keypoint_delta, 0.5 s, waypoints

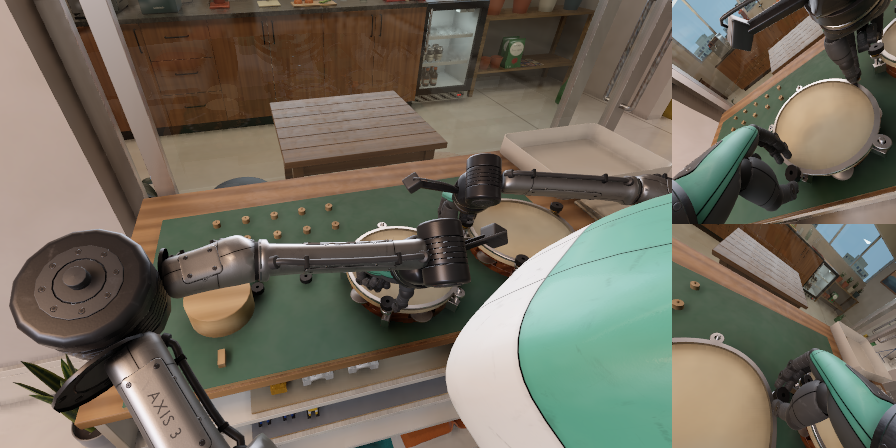R 220 486 553, 1 100 0, 18 0 98, 16, tips 15 31 124, 23 60 125, 6 64 125, -10 42 57, -22 41 52. L 83 470 383, -1 100 0, 41 1 -91, 32, tips 15 -23 124, 24 -70 126, 7 -70 125, -10 -40 66, -21 -39 59. Base. Camera 569, -1 64 77, 100 1 0

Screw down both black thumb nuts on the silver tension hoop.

R501502502503500514498500486t501519494i499495498m500491497r500500500l501500501 L500505502499500503503500495t500499500i500503500m500501500r500500500l500500500 B500500500
